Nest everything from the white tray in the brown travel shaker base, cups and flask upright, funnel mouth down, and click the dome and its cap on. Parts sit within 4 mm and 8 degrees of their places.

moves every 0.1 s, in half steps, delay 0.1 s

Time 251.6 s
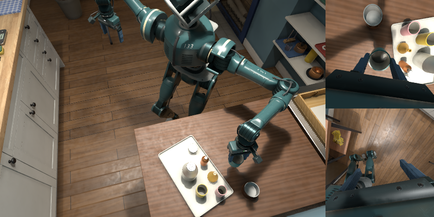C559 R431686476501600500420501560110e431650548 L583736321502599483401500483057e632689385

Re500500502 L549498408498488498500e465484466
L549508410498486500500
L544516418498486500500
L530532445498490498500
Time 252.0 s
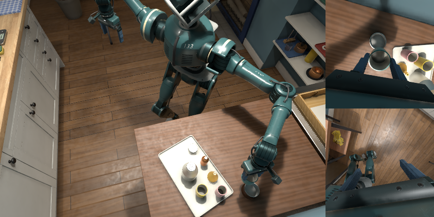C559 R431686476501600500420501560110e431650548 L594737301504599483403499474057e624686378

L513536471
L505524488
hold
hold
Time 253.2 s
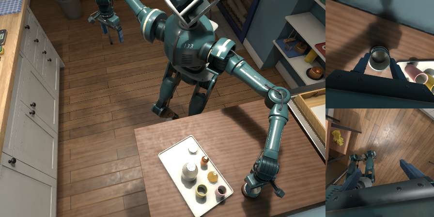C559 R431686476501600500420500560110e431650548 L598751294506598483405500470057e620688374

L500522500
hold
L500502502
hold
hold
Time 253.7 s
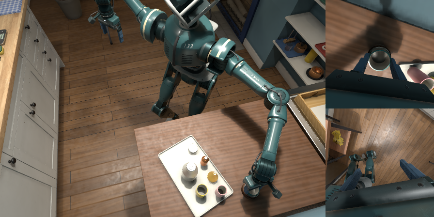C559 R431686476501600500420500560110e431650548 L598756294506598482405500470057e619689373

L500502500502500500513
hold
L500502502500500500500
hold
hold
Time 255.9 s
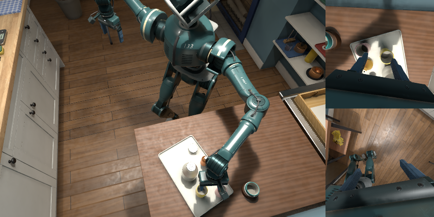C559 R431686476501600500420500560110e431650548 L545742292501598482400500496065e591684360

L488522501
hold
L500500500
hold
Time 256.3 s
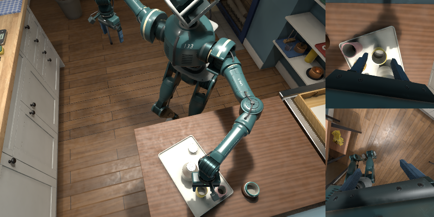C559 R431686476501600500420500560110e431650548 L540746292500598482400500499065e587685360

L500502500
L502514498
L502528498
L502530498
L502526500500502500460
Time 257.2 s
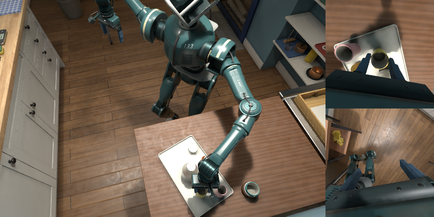C559 R431686476501600500420501560110e431650548 L540753292500598482400500500050e587688359

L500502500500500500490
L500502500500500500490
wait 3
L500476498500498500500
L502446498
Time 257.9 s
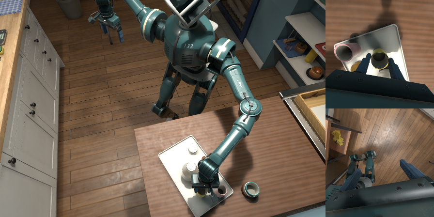C559 R431686476501600500420501560110e431650548 L540753292500598482400500500049e587688359

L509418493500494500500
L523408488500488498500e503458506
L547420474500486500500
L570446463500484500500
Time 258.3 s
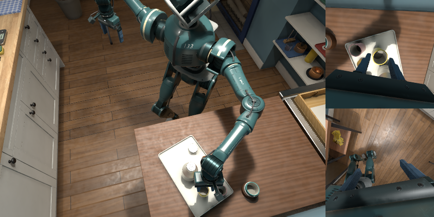C559 R431686476501600500420500560110e431650548 L543737291501598482400500495050e588682360

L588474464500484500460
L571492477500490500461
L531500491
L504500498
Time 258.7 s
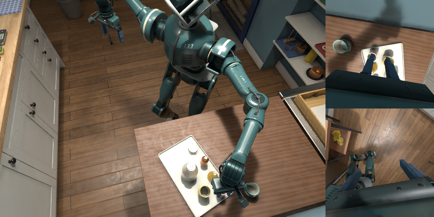C559 R431686476501600500420500560110e431650548 L559730284502598483401499484026e591680361

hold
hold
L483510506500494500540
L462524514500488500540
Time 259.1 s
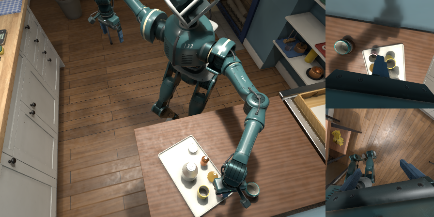C559 R431686476501600500420501560110e431650548 L559730284502598483401500485000e591680361

L446536523500480500540
L439544526500474500540
L446546523500470500540
L460542516498472500539
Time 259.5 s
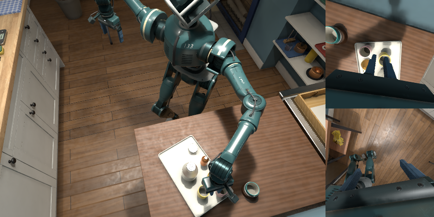C559 R431686476501600500420500560110e431650548 L549737288505598483405500470026e588682360

L473536511498482500500
L487530507500492500500
L496516502
hold
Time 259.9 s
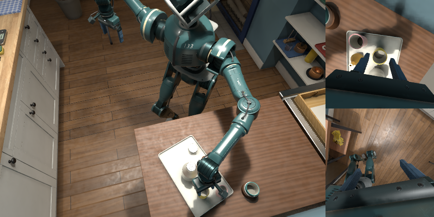C559 R431686476501600500420500560110e431650548 L542745291508598484410500456062e584685359

hold
L498516502
L498534502500498500500
L498534500
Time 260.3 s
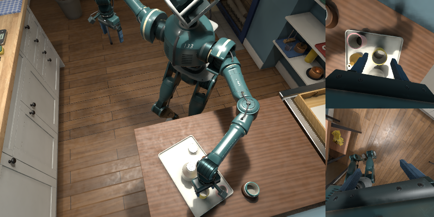C559 R431686476501600500420501560110e431650548 L542747291508598484410500456065e584685359

L500526500500500500460
L500516500500500500460
L500506500500500500460
L500502500500500500460
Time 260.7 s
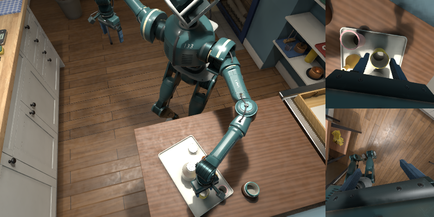C559 R431686476501600500420500560110e431650548 L542753291508598484410500456054e583688359

L500502500500500500490
L502502500500500500490
L502502500500500500490
hold
hold
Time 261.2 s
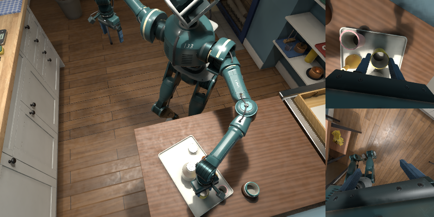C559 R431686476501600500420501560110e431650548 L542753291508598484410500456050e583688359

L500476500
L502446498500502500500
L509418493500504500500
L521408488500504500500
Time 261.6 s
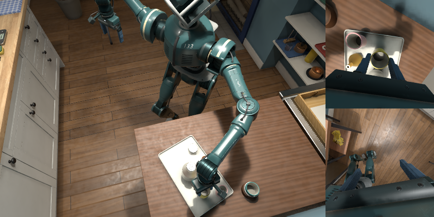C559 R431686476501600500420501560110e431650548 L543745291508598484410500457050e584686359

L543422476500506500500
L566444464500508500500
L586472466500508500500
L597492475500506500500
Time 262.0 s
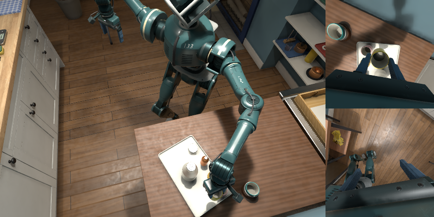C559 R431686476501600500420501560110e431650548 L554730285506598483408500462050e586680360

L601500494500506500500
L602500510500506500500
L600500524500504500500
L597502534500504498500
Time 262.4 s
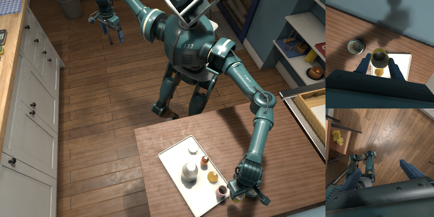C559 R431686476501600500420501560110e431650548 L576730285506598483406499466050e599681363

L595510537500506498500
L587520535502506500500
L558530524
L529536513
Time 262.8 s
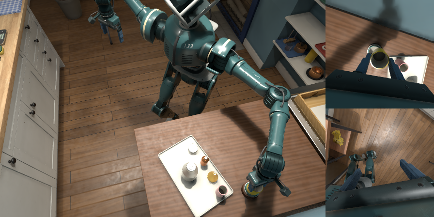C559 R431686476501600500420501560110e431650548 L596733293505598483405500469050e617684372

L512524505
hold
hold
hold
L498508500
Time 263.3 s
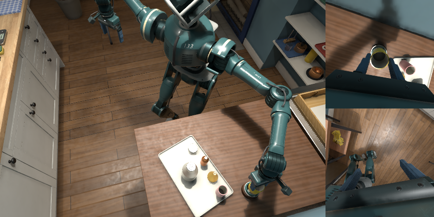C559 R431686476501600500420501560110e431650548 L598737294506598483405500469050e620685374

L498516500
L500520500500502500500
L502522502
L502530502
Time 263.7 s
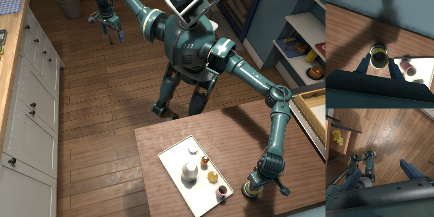C559 R431686476501600500420501560110e431650548 L598740294505598483405500470050e620686374

L500536500e498502500
L500540498e496502498
L500538500e498506498
L502530502e500504502
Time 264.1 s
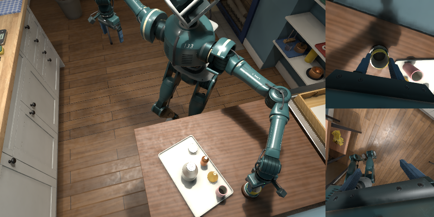C559 R431686476501600500420500560110e431650548 L598748294505598483405500470050e619687374

L500518500
hold
L500502500
hold
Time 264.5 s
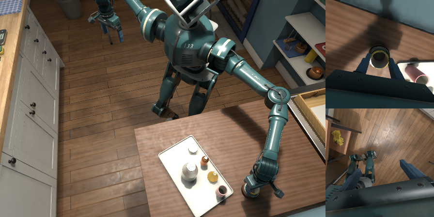C559 R431686476501600500420501560110e431650548 L598752294505598483405500470050e619687373

hold
L500504500500500500512
hold
L502502500
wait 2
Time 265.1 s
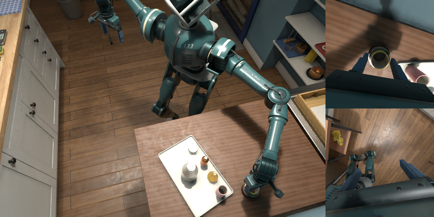C559 R431686476501600500420500560110e431650548 L598752294506598483405500470062e619688373

hold
L496474500500502500500
L486450499500504500500
L456446498500508500500
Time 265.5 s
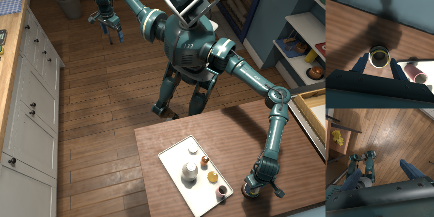C559 R431686476501600500420500560110e431650548 L598748294505598483404500471062e619687374

L424456495500510500495
L404468493500510500500
L398480494500510500500
L400494494500510500500
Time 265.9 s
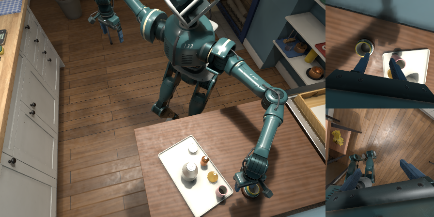C559 R431686476501600500420500560110e431650548 L581740292504598482402500478057e614684370

L406506495500510500500
L432520495
L462528496500504500500
L486520499
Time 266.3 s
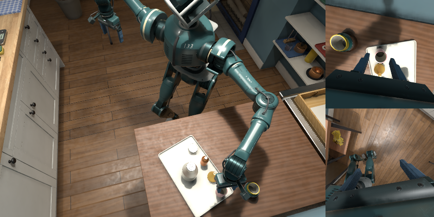C559 R431686476501600500420500560110e431650548 L563742291503598482401500484057e603684364

hold
hold
L502516502
L504532502
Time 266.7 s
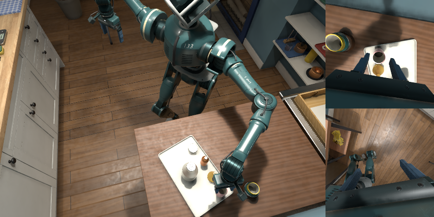C559 R431686476501600500420500560110e431650548 L562744291503598482401500485057e601685364

L504534502
L500524502500500502460e498500498
L500514500500500502460
L500506498500500500460
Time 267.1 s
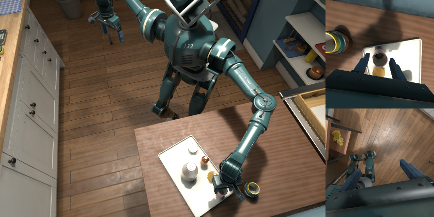C559 R431686476501600500420501560110e431650548 L563751292502598482401500484051e602686364

L500504500500500500460
L500502502500500500490
L500502500500500500490
L500502500500500500490
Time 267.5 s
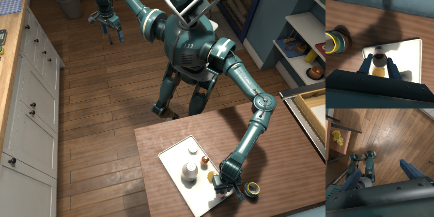C559 R431686476501600500420501560110e431650548 L563751292502598482401500484041e602686364

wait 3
L500480500
L504454500500498500500
L516430500500494500500
L532422501500490500500
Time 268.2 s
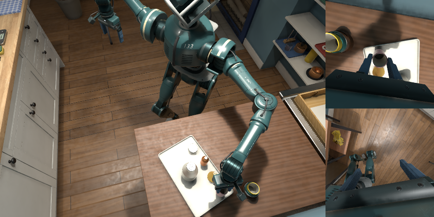C559 R431686476501600500420500560110e431650548 L563746292502598482401499484041e603685364

L554430501500490500500
L572446503500490498500
L584464504500492498500
L590478505500494500500
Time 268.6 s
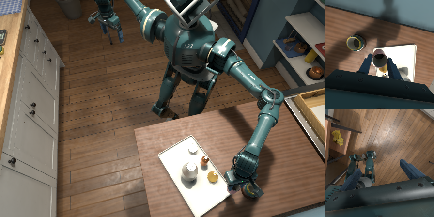C559 R431686476501600500420501560110e431650548 L574731292504598482403500477041e609681367

L592490505502492500500
L584500502500492500500
L558516502500494500500
L532526501
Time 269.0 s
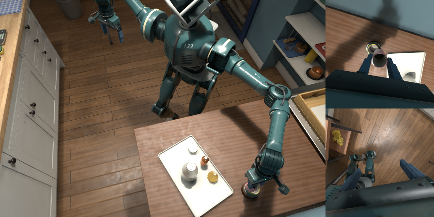C559 R431686476501600500420501560110e431650548 L594728293505598483404499472041e617682373

L510518501
L502506500
hold
hold
L500506500
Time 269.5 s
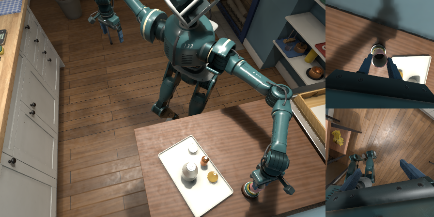C559 R431686476501600500420501560110e431650548 L598732293505598483405500470041e619684374

L502514502
L502520502
L500524500
L500534500
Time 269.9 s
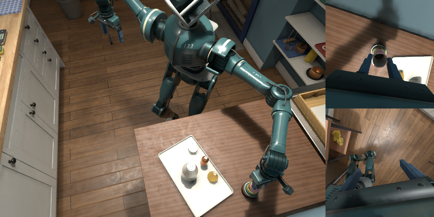C559 R431686476501600500420501560110e431650548 L598735294505598483405500470041e620684374

L502544500
L502548500
L502548500
L500536500
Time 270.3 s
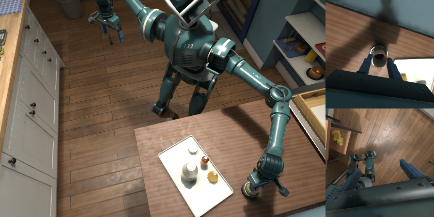C559 R431686476501600500420500560110e431650548 L599744294505598483405500470041e620686374

L500520500
L500508500
hold
hold
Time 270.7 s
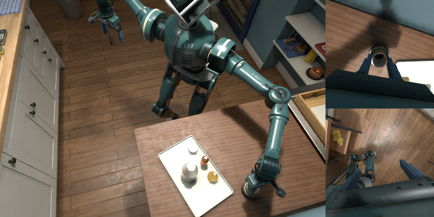C559 R431686476501600500420501560110e431650548 L599749294505598483405499470041e620687374

L500504500500500500513
hold
hold
hold
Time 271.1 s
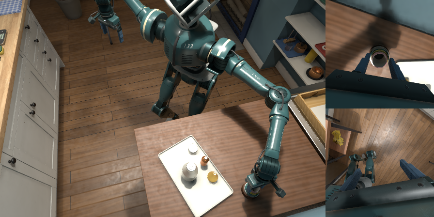C559 R431686476501600500420501560110e431650548 L599749294505598482405499470054e620688374

hold
hold
L498472502500502500500
L489448507500506500500
L461444526500512500500
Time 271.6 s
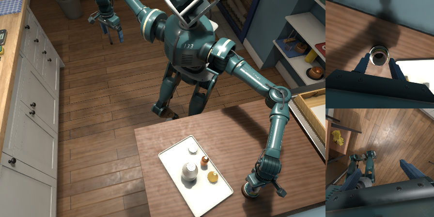C559 R431686476501600500420500560110e431650548 L598745294505598482404499471054e620687374

L433454544500514500475
L418466554500514498500e507488509
L412480558502512500500
L412488558502512500500
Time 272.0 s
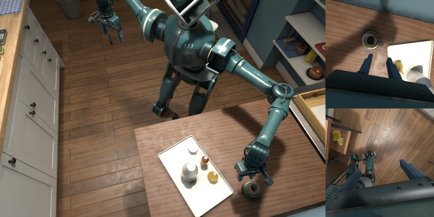C559 R431686476501600500420500560110e431650548 L583736304504598482402500481036e623685376

L412492560502512500500
L410492557500512500500
L412496558500512500500
L414504558502512502500
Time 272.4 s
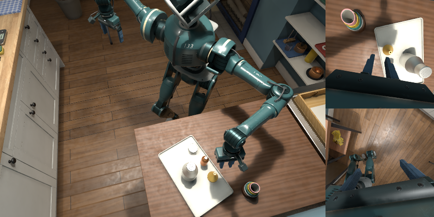C559 R431686476501600500420500560110e431650548 L563734316502598481400501490029e620684375

L418512554502512502500e472490481
L440524538502510500500e474490483
L468530521500506500500
L487522509500504502500
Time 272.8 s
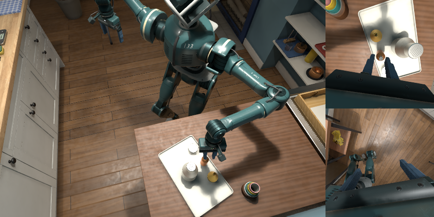C559 R431686476501600500420501560110e431650548 L548738326501598482400501498029e615682371

hold
hold
hold
hold
L500516500
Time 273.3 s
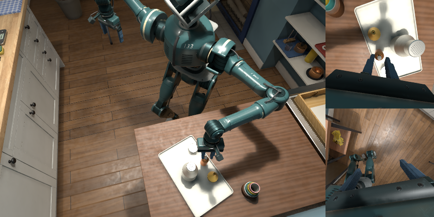C559 R431686476501600500420500560110e431650548 L547740327500598482400500499029e614683371

L498532502
L498538502
L500536500500500500471
L500522500
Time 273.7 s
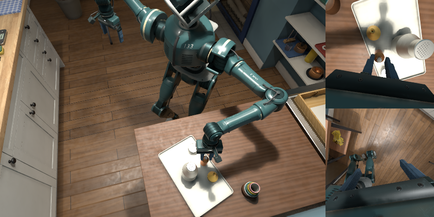C559 R431686476501600500420500560110e431650548 L547746327500598482400500499029e614684370

L500510500
hold
hold
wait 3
L500478500
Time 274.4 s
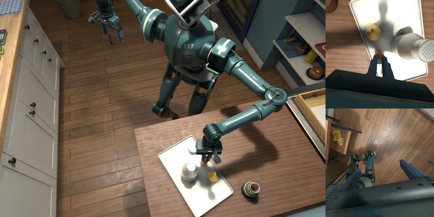C559 R431686476501600500420501560110e431650548 L547748327500598482400500499014e614685370

L504452498500496500500
L519432488500490500500
L537426473500486500500
L556436461500486500500
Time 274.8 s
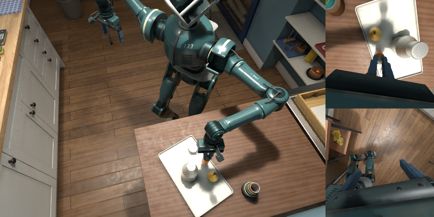C559 R431686476501600500420501560110e431650548 L549739326500598482400500496014e615683371

L569454455500488498500
L578466447500488498500
L580474446500490500500
L582476446500490500500
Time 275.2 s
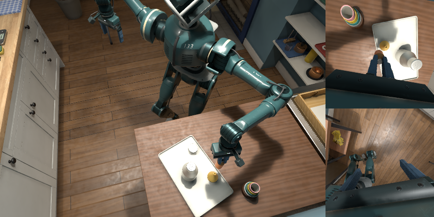C559 R431686476501600500420501560110e431650548 L563728316502598483401500486014e619683374

L582480446498488498500e507494507
L580482446498490498500e502492502
L578484445500490500500e496492500
L580492446500488500500
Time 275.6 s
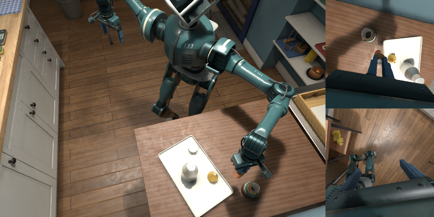C559 R431686476501600500420501560110e431650548 L581723305504598483402500478014e621682375

L573502449498488498500
L552516465498492498500
L526526482498496500500
L509518493
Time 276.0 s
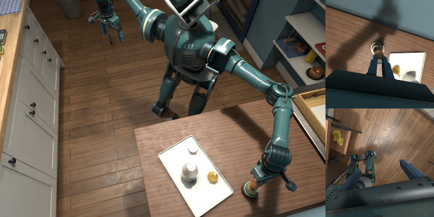C559 R431686476501600500420501560110e431650548 L597724294505598483404500471014e619681374

L502506498
hold
hold
hold
L500508500
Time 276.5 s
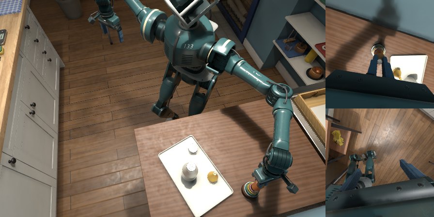C559 R431686476501600500420501560110e431650548 L598727293505598483405500470014e619682374

L500514500
L502520500
L502524502
L500538502
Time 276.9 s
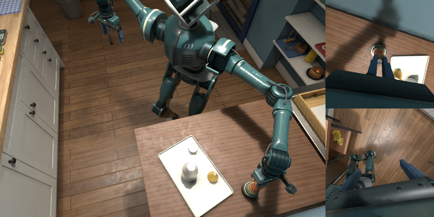C559 R431686476501600500420500560110e431650548 L598730293505598483405500470014e619683374

L500550500
L500558500
L500556500
L500540500
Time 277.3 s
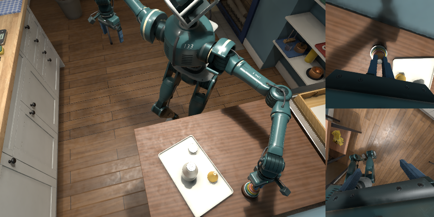C559 R431686476501600500420500560110e431650548 L598741293505598483405500470014e620685374

L500522500
L500508500
hold
hold
